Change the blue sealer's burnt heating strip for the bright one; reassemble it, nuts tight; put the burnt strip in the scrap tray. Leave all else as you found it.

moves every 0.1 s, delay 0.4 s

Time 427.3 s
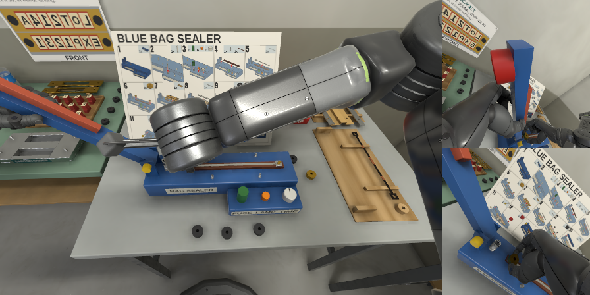C550 R485591314499600499510501599008t515530624i516563625m507544572r490541563l479539557e556525307 L428551311598517506506500400016t515475624i515434626m506455562r490457555l478459551e367551208 E496540

R501499499500561500500m500500497r500500497l500501498e472510496
R502499499500562500500e478504495
R502498500500561500500m500500497r499501498l500501498e487501496
R501498500500562500500
R501498500500562500500e509521508
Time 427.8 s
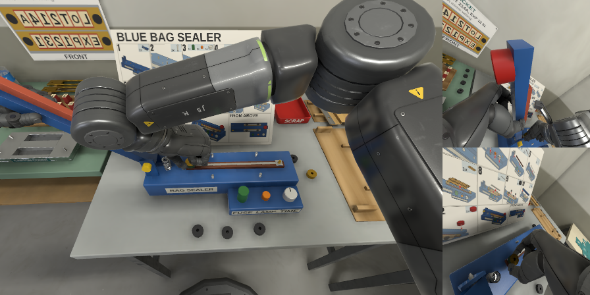C550 R485590314500600500594500534009t515530624i515563625m507544567r491540559l479540554e536527304 L428551311598517506506500400016t515475624i515434626m506455562r490457555l478459551e367550208 E496540

R502499500500562501500m500501498r500501499l500501499e520525513
R502499500500562501500e530525514
R502498500501563500500
R502498499501562500500
R502498499501562501500
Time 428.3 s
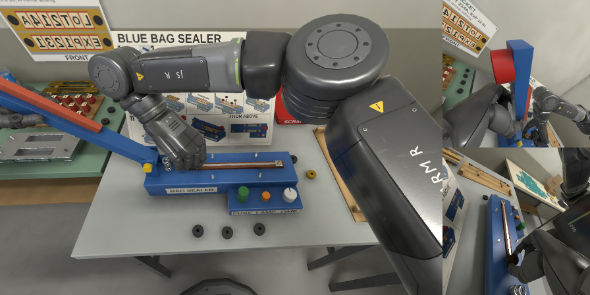C550 R485590314500600500580500440008t515530624i515563625m507544564r490541557l478541552e535532305 L428551311598517506506500400016t515475624i515434626m506455562r490457555l478459551e367551208 E496540

R502498500500546502500
R502498500500523502500
hold
Rt505516495r500501499
hold
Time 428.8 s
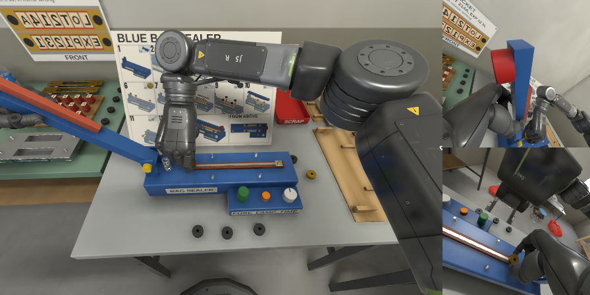C550 R485590314501600500473500404009t514530624i515563625m507545562r490542556l478542551e560537310 L428551311598517506506500400016t515475624i515434626m506455562r490457555l478459551e367551208 E496540

R502498499501512500500
R502498499501531500500
R502498499500532501500
R503498499500517501500
hold
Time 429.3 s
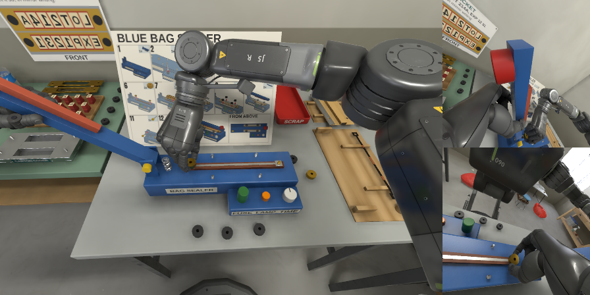C550 R485590314500600500462500408009t515530624i515563625m507545562r490543556l478542551e563537310 L428551311598517506506500400016t515475624i515434626m506455562r490457555l478459551e367551208 E496540

hold
R502498499500503500500
R502498499501519500500
R502498499501534500500
R502498499501527501500
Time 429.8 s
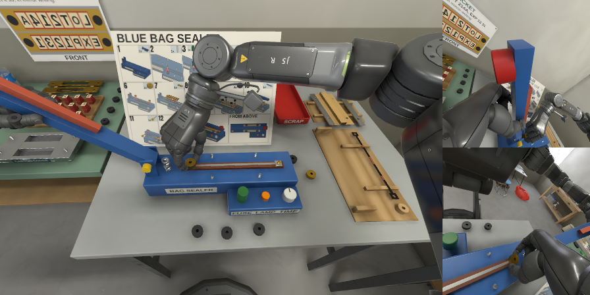C550 R485590314500600500433500426009t514530624i515563626m507545562r490543556l478542551e571535309 L428551311598517506506500400016t515475624i515434626m506455562r490457555l478459551e367551208 E496540

R502498499500511501500
hold
hold
R502498499501520500500
R502498499501536500500t506516495
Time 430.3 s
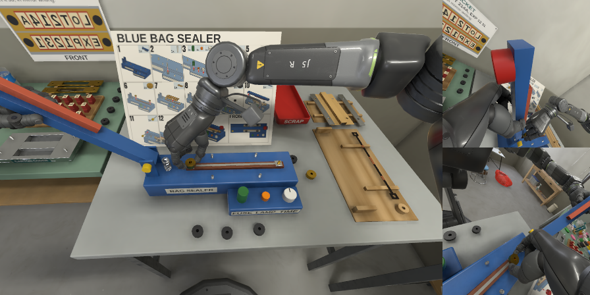C550 R484591314500600500412500452009t514531624i515563626m507545562r490543556l478542551e578530306 L428551311598517506506500400016t515475624i515434626m506455562r490457555l478459551e366551208 E496540

R502497499500528501500
R502497499500511501500
hold
hold
R501498499501511500500
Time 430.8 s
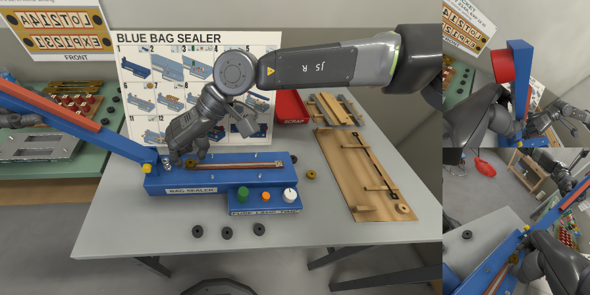C550 R485591314501600500403501476009t514531624i515564626m507545562r490543556l478542551e581524303 L428551311598517506506500400016t515475624i515434626m506455562r490457555l478459551e367551208 E496540

R501498499501522500500
R500498497500526500500e477446476
R501498498500522500500e468444472
R502497499500513500500
Rt509516495i502483494
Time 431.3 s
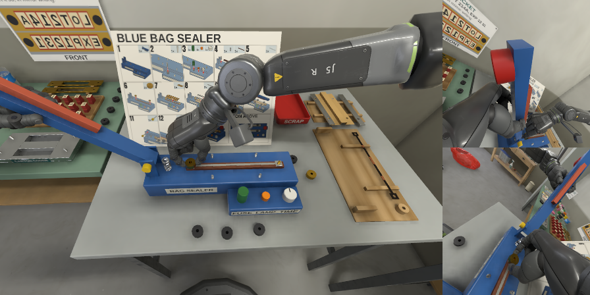C550 R485591314500600499400500491009t514530624i516564626m507545562r490543556l478542551e581519301 L428551311598517506506500400016t515475624i515434626m506455562r490457555l478459551e367551208 E496540

hold
hold
Rt505509498i501490497
Rt500501500i500499500e494495497
Rt499499500i500501500
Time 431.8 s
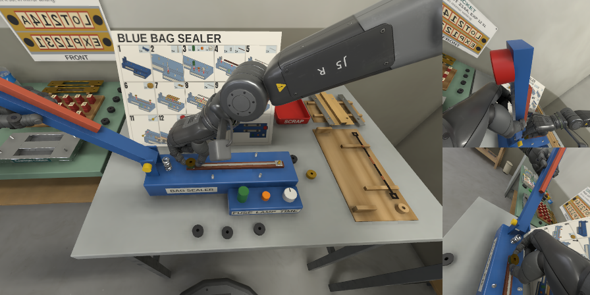C550 R485590314500600499402500520009t512530624i516564626m507545562r490543556l478542551e573501292 L428551311598517506506500400016t515475624i515434626m506455562r490457555l478459551e367551208 E496540

Rt500498500i500501500
R501498500t500498500i500501500
Rt500497500i500502500
Rt501496500i500504499m500499504r500499502l500499501
Rt502497500m500499506r500498506l501498505
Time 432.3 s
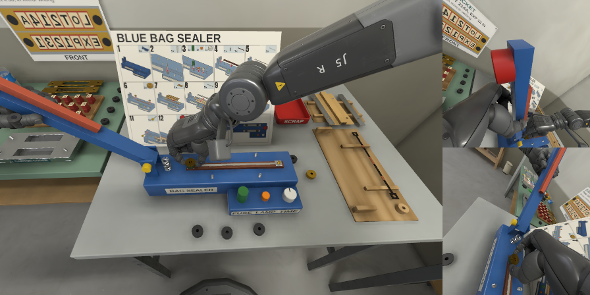C550 R485590314500600499402500520011t512529624i516565626m507545562r490543556l478542551e572500291 L428551311598517506506500400016t515475624i515434626m506455562r490457555l478459551e367551208 E496540

Rr500499505l500498504
Rt502499500m499500506r500498504l501498504
R501499498501491500500i499500500m499500506r500499505l501498503
R501499499501472499500l501499503
R502500500500456499500r500501503
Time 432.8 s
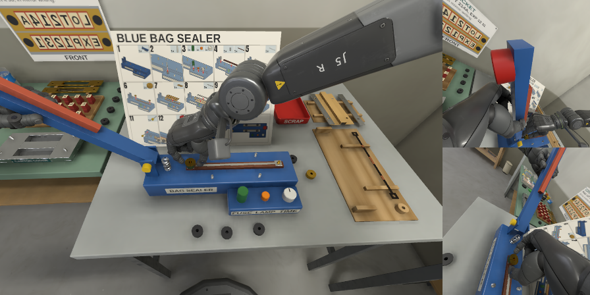C550 R485590314500600500402500521017t513525624i516570625m507544567r490541559l478540554e572500291 L428551311598517506506500400016t515475624i515434626m506455562r490457555l478459551e366551208 E496540

R503500502499448500500i500499500m500500502r500500502l500500501
R501499500500445501500m500500501l500500501
R500499498500444500500
R501499498500443500500l500501501
R501499499500444500500
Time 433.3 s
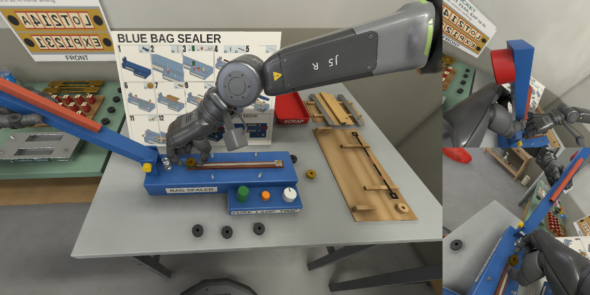C550 R485590314501600500403501477018t515524624i515571625m506544573r490540565l479539558e578523303 L428551311598517506506500400016t515475624i515434626m506455562r490457555l478459551e366551208 E496540

R501499499500444499500e445509504
R501499498501443499500e443499499
R501499498501450499500
R501499499501471499500
R502499500501490499500
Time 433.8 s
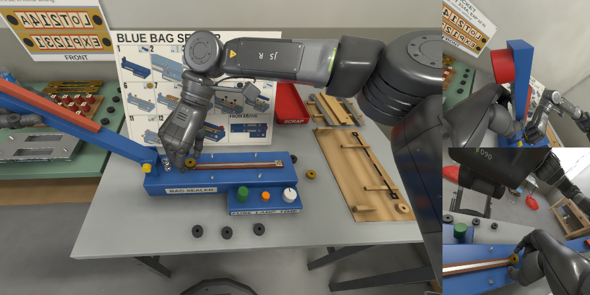C550 R485590314499600500467499406018t515524624i515570625m506544574r490540566l479539559e557536310 L428551311598517506506500400016t515475624i515434626m506455562r490457555l478459551e367551208 E496540

R503499500
hold
hold
R500499499500500500500
R501499499t500502500i500497500
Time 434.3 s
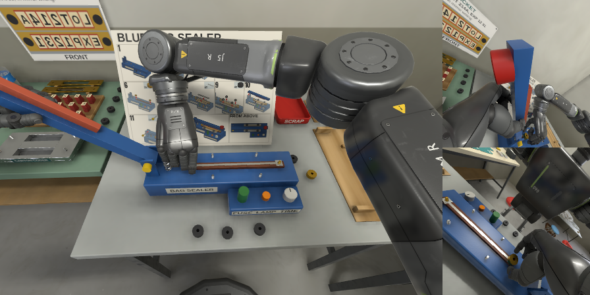C550 R485590314500600500522500403018t515524624i515570625m506544574r490540566l479539559e546535308 L428551311598517506506500400016t515475624i515434626m506455562r490457555l478459551e367551208 E496540

Rt500504500i500496500
R502500499i500496500
R501500499i500496500
R501500499500505500500t500503500i500496500
R501499499500520500500i500496500
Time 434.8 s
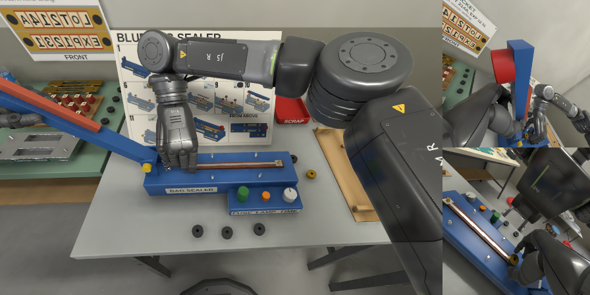C550 R485590314500600500523500403017t515524624i515570625m506544574r490540566l479539559e546535308 L428551311598517506506500400016t515475624i515434626m506455562r490457555l478459551e367551208 E496540

R501499499500535500500t500503500
R502498499500542500500i500496499
R502498499500538501500t501508498i501490497m500500498r500501498l500500498
R501498499500522501500t503515496i503484495m500500497r500500497
Rt502515495i502483494m500500497l501500497
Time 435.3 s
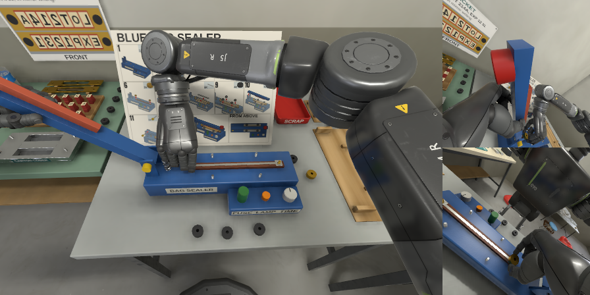C550 R485590314500600500505500400010t515529624i515565626m506544574r490540566l479539559e552535309 L428551311598517506506500400016t515475624i515434626m506455562r490457555l478459551e367551208 E496540

Rt502515495i502482494m500500497r500500497
Rm500500497r500500497l501501498
R499498501501506501500m500500497r500500497l501501498
R499498501501523501500m500500497r500500497l500500498e520491496
R499498501500534501500m500500497r500500497l500500498
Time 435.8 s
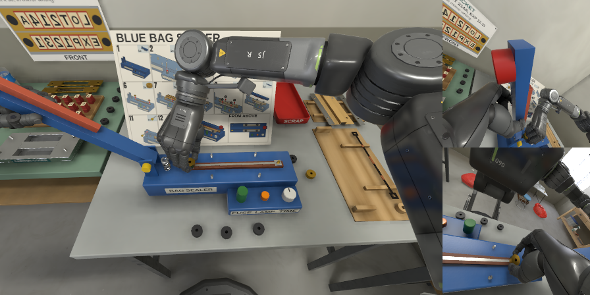C550 R485590314501600500463500407008t515531624i516563625m506544571r490540563l479539557e561534309 L428551311598517506506500400016t515475624i515434626m506455562r490457555l478459551e366551208 E496540

R501498500500524501500
Rt504515496m500500497r499501498l500501498
hold
hold
Rt504510497i502489497
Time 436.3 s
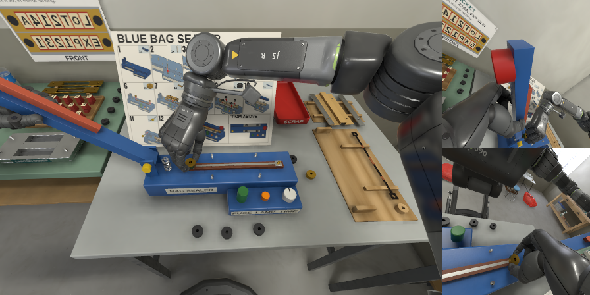C550 R485591314500600499435500424008t513531623i515563625m506544566r491540559l479540554e569531308 L428551311598517506506500400016t515475624i515434626m506455562r490457555l478459551e366551208 E496540

Rt500503499i500498499m500500501
Rt500499500i500501500l500500501
R502497500t500499500i500501500
R506488500500497500500t500498500i500501500
R514480500500493500500t500497500i500501500
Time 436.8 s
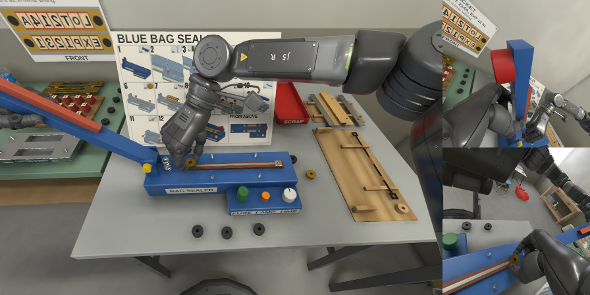C550 R485590314500600500433500426008t513530624i516563625m506544564r490541558l479541552e570531308 L428551311598517506506500400016t515475624i515434626m506455562r490457555l478459551e366551208 E496540

R530481501501486500500t501495500i500504499m500500502r500500502l500500501
R546489501500479499500m500500505r500499504l501499504
R556495501500476499500t502497501i500504500m500500506l500499503
R559498502500475500500m500500506l500500503
R558499501500474500500m500500504r500500502l500500502
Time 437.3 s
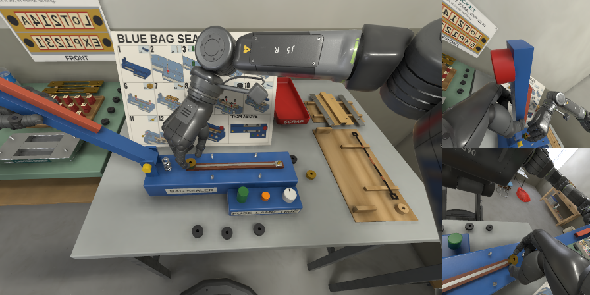C550 R488585314500600500438500421013t512527624i515566625m506544565r490541558l478541553e573529307 L428551311598517506506500400016t515475624i515434626m506455562r490457555l478459551e367551208 E496540

R558500501500474499500t501499500r500500502e523501492
R558500501500475499500m500500502r500500502
R558500501500475499500r500500502l501500501
R559500502500474499500r500500502e523497488
R559500502500474499500e520485485
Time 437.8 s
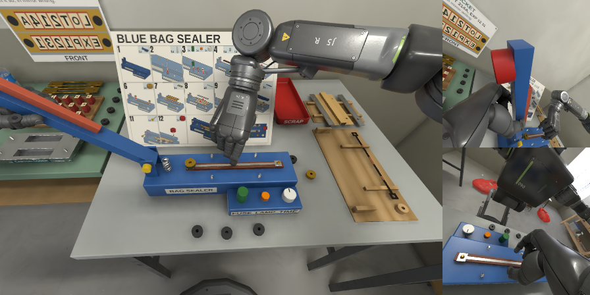C550 R517583316499600501477500403019t514523625i516571625m506544573r490540563l478540557e587531303 L428551311598517506506500400016t515475624i515434626m506455562r490457555l478459551e366551208 E496540

R559502502500474499500r500501501l500499501e519478481
R556506501500474499500e517479481
R545521501500475499500e512490488
R530535501500477499500e506503497
R516536500500485499500
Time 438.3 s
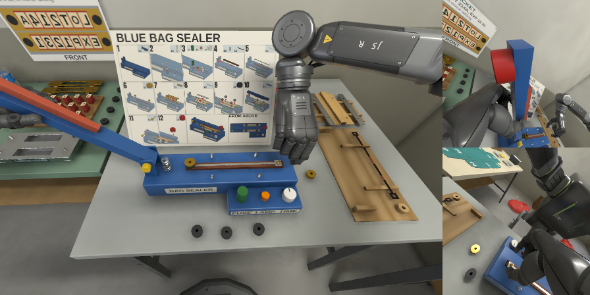C550 R543583318499600501517501402020t515523624i516571625m506543574r490540565l479540558e597529298 L428551311598517506506500400016t515475624i515434626m506455562r490457555l478459551e366551208 E496540

R506531499
R502520499
R501512499
R501504499
R500501499500500500500
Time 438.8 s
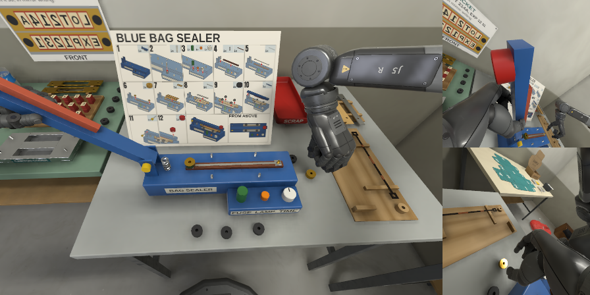C550 R563595319500600500554500416020t515523624i516571625m506544574r490540566l478539559e603526293 L428551311598517506506500400016t515475624i515434626m506455562r490457555l478459551e366551208 E496540

hold
R501499499
hold
hold
hold
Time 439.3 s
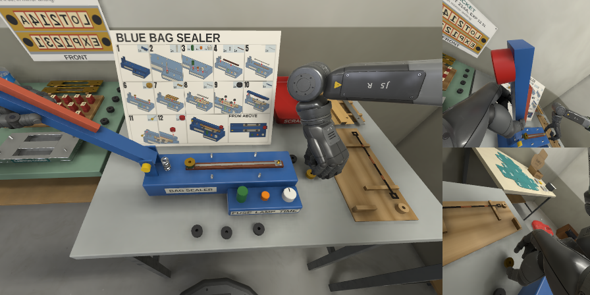C550 R563602319500600500555500416020t515523624i516571625m506544574r490540566l478539559e603529294 L428551311598517506506500400016t515475624i515434626m506455562r490457555l478459551e366551208 E496540

R500505499
R498511498
R499514498
R500512498
R501507499
hold
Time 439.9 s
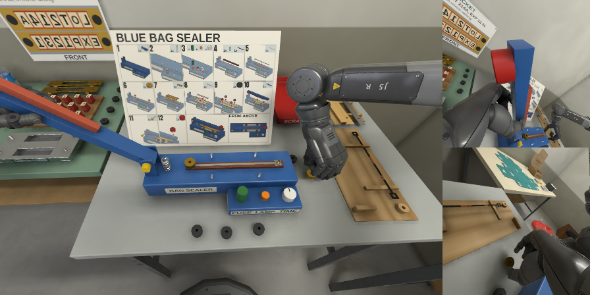C550 R563603319500600500555500416020t515523624i516571625m506544574r490540566l478539559e603529294 L428551311598517506506500400016t515475624i515434626m506455562r490457555l478459551e366551208 E496540

hold
hold
hold
hold
hold
R500499500
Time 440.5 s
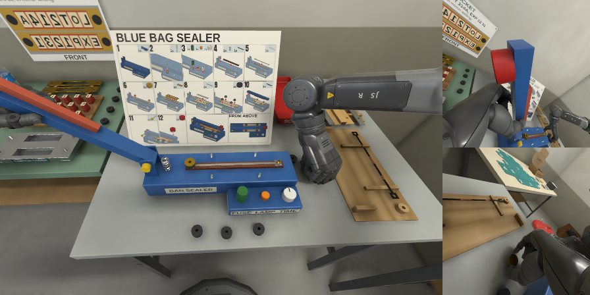C550 R562607318500600500555500416020t515523624i516571625m506544574r490540566l478539559e602532296 L428551311598517506506500400016t515475624i515434626m506455562r490457555l478459551e366551208 E496540

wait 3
Rt500505500i499496500
hold
Rt500505500i500495500
Rt500505500i500495500
Rt500504500i500495500
Rt500504500i500495500
Rt500502499i500497499
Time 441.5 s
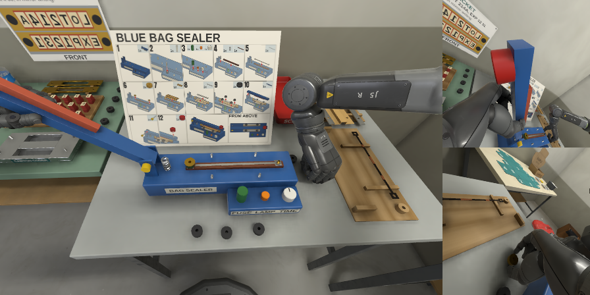C550 R562607319500600500555500416015t515526624i515569625m506543574r490540566l478539559e602532296 L428551311598517506506500400016t515475624i515434626m506455562r490457555l478459551e366551208 E496540

Rt500506498i501494498m500500499r500500499l501500499
R501497499t501510497i502490497m500500497r500500497l501500497
R501485499t501512497i502489497
R501471499500498500500m500500497r500500497
R500464499500487500500m500500497r500500497l501501498
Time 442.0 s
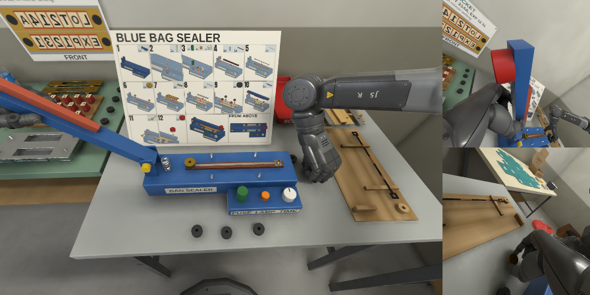C550 R562607319500600500555500416009t515529624i515564625m506544574r490540565l479539559e602532296 L428551311598517506506500400016t515475624i515434626m506455562r490457555l478459551e366551208 E496540

R499463499500473500500m500500497l501501498e496477494
R496468499500459500500m500500497r500500497l500500498e489469494
R494475499500450500500m500500497l500500498e491470492
R490481498500445499500m500500497r500501497l500500498e491470490
R486483498500443500500e495474488
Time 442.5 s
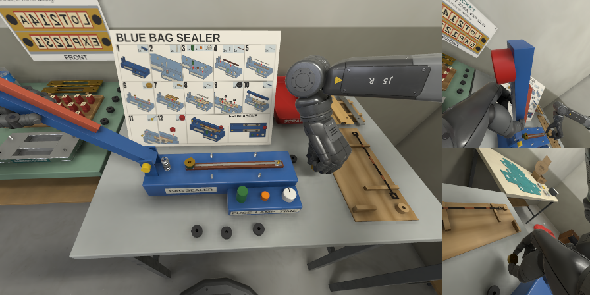C550 R562594319500600500569500428008t515530624i516564625m507544569r490540561l479540555e602525293 L428551311598517506506500400016t515475624i515434626m506455562r490457555l478459551e366551208 E496540

R482487498500443500500m500500497r500501498l500501498e501484489
R481492498500444500500e508494489
R480495499500444500500e515499488
R479497498500444500500m500501499r499501499l500501499e520506488
R479498498501444500500e526514487
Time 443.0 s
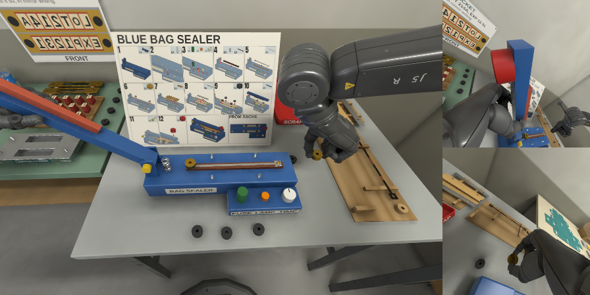C550 R557585319500600500600500506008t515530624i516564625m507544566r490541558l479540553e599513290 L428551312598517506506500400016t515475624i515434626m506455562r490457555l478459551e366551208 E496540

R480500497500444500500e531520484
R482500498500444500500e534523479
R484500499500444501500e535525475
R487501499500446501500e532526475
R490502499500448501500e527524477
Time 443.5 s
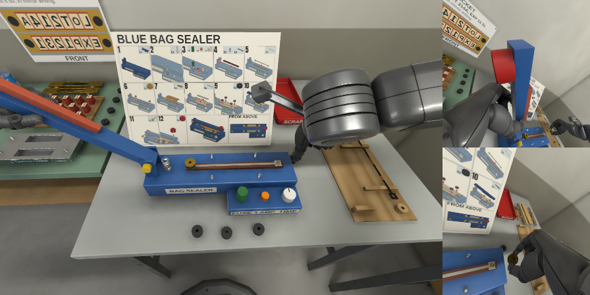C550 R544584318501600500538500592009t515530624i516564625m507545563r490542556l478542551e610516282 L428551312598517506506500400016t515475624i515434626m506455562r490457555l478459551e366551208 E496540

R493503499500452501500
R497503500500456501500
R499504500500462501500
R501505501500477501500
R501506500500491501500
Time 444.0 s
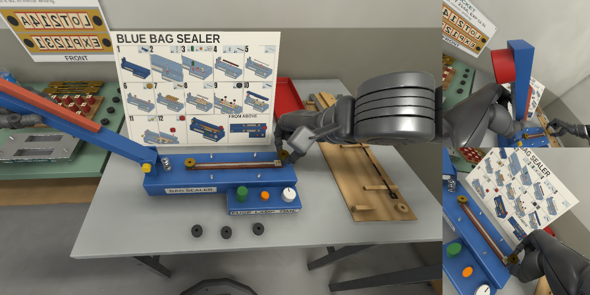C550 R537585317501600500446500584009t515530624i516564625m507545563r490542556l478542551e625527271 L428551311598517506506500400016t515475624i515434626m506455562r490457555l478459551e366551208 E496540

hold
hold
hold
hold
hold
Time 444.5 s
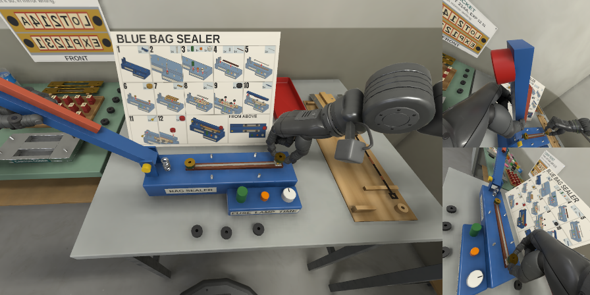C550 R536587317500600501420500559009t515530624i516564625m507545563r490542556l478542551e627532270 L428551311598517506506500400016t515475624i515434626m506455562r490457555l478459551e366551208 E496540

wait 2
R501501500
R501503500
R501504500499500500500
R501504500
R501503500t502511497r500501499
hold
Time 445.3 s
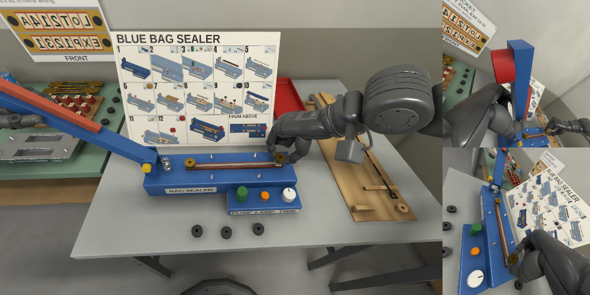C550 R537588318500600500420500560009t515530624i516564625m507545563r490542556l478542551e627533270 L428551311598517506506500400016t515475624i515434626m506455562r490457555l478459551e366551208 E496540

R501500499
hold
hold
R500500499500516500500
R500500499500533500500
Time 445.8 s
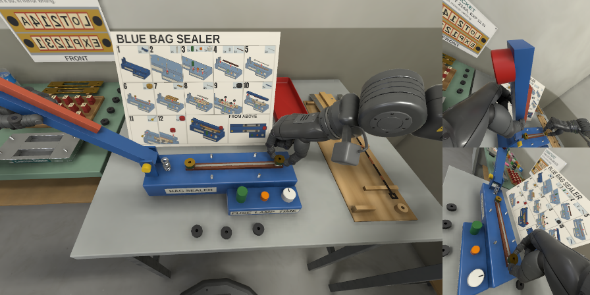C550 R537590318500600499420500560009t515530624i516563625m507545563r490543556l478542551e627533270 L428551311598517506506500400016t515475624i515434626m506455562r490457555l478459551e366551208 E496540

R500500499500541500500
R500500499500544500500
R500500499500548500500
R500500500500552500500e460475536
R500500500500557499500
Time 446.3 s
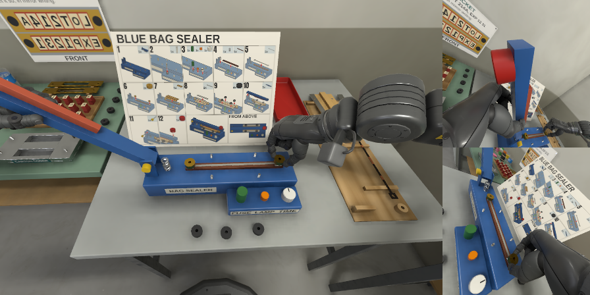C550 R537590318500600499440501580009t515530624i516564625m507545563r490543556l478542551e625531273 L428551312598517506506500400016t515475624i515434626m506455562r490457555l478459551e366551208 E496540

R500500500500561499500e440474540
R500500501500563499500
R501500501500563499500t504511497i501490497e444484526
R501500500500563499500e447480516
R501500500500563499500e456485511
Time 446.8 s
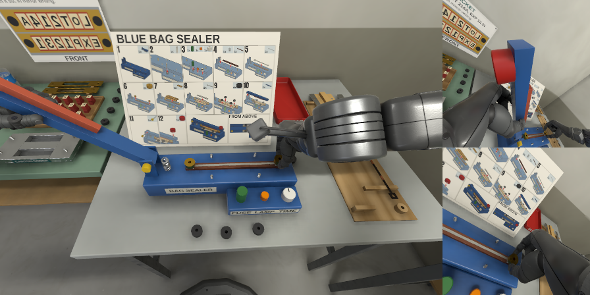C550 R537590318500600499517501599009t515530624i516563625m507545563r490543556l478542551e610522286 L428551312598517506506500400016t515475624i515434626m506455562r490457555l478459551e366551209 E496540

R501500501500564500500
R501500501500564500500
R502500501500563500500t505512497e491510508
R502500501500564500500
R501500501500563500500e506506501
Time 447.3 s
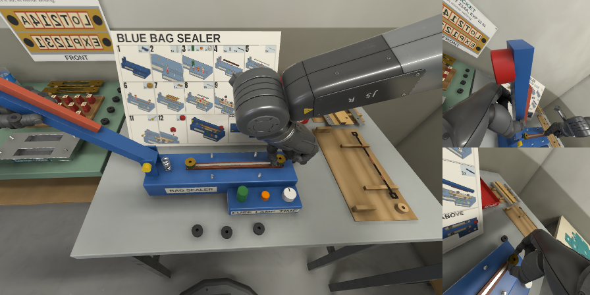C550 R537590318500600500599500517009t514530624i515563625m507545563r490543556l478542551e581513298 L428551311598517506506500400016t515475624i515434626m506455562r490457555l478459551e367551209 E496540

R502500501500564500500e516509499
R502499501500563500500
R502500500500563501500
R502500500500563501500
R503499500500564501500e546510479
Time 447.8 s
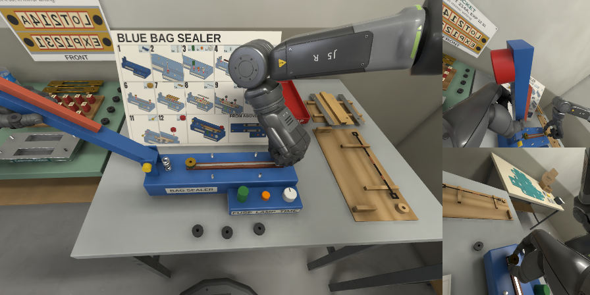C550 R537589317500600500558500419009t515531624i515564625m507545563r490543556l478542551e583517300 L428551311598517506506500400016t515475624i515434626m506455562r490457555l478459551e367551208 E496540

R503499500500564500500e550512473
R502500500500563500500e550513468
R502499499500564501500
R502499499501562501500
R501499499501558501500
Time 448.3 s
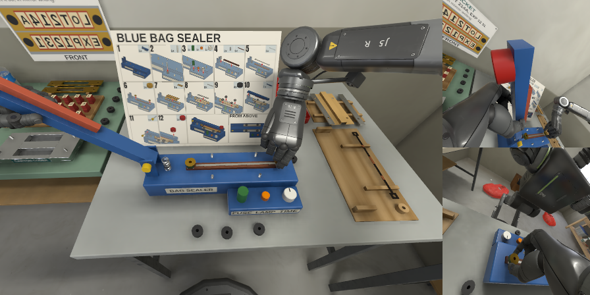C550 R537589317501600500462500407008t515531624i515564625m507545563r490543556l478542551e598520294 L428551311598517506506500400016t515475624i515434626m506455562r490457555l478459551e366551208 E496540

R501499499500551501500
R500498499500531502500t502509498
hold
R500499499
Rt501511497
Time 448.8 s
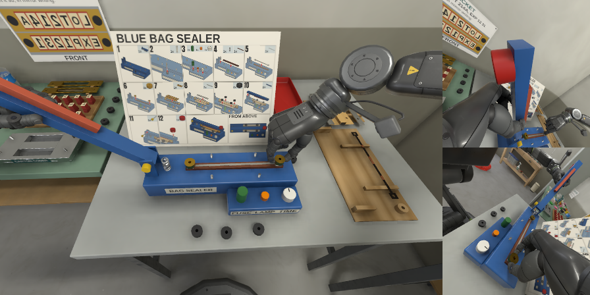C550 R537590318501600500400501491008t517532624i515565625m507545563r490543556l478542551e618521276 L428551311598517506506500400016t515475624i515434626m506455562r490457555l478459551e366551208 E496540

Rt501508498i501493498
R500499498500501500500t500502500i500498500e501502500
R500498498500497500500t500499500i500501500e503508502
R500499499500480500500t501499500i500501500e501520513
R501499499500463500500t501499500i500502500
